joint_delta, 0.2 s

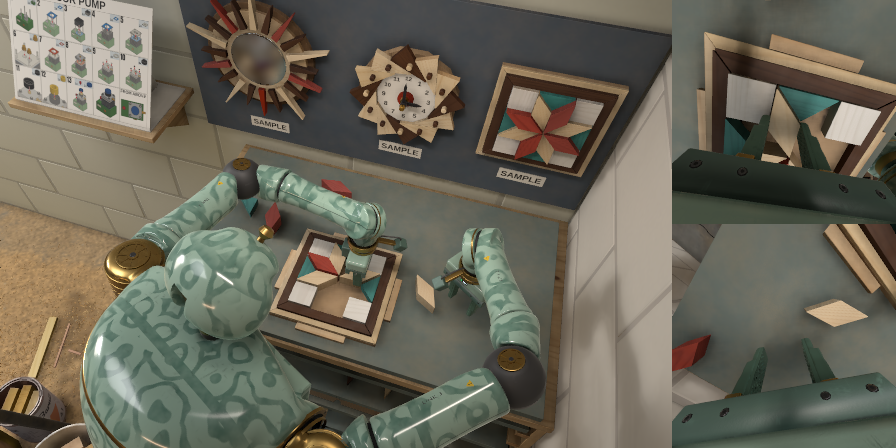R joints 113 28 -114 78 -101 91 -152, 578 -183 112, 0 0 -100, 16 99 0, 47. L joints 93 19 -90 92 118 -107 44, 492 49 70, 0 0 -100, -89 -45 0, 38. Torso joints 286. Base. Camera -41 -374 1136, 45 42 -79, 70 -72 1

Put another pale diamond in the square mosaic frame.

L498500500500497501497462 B500500500
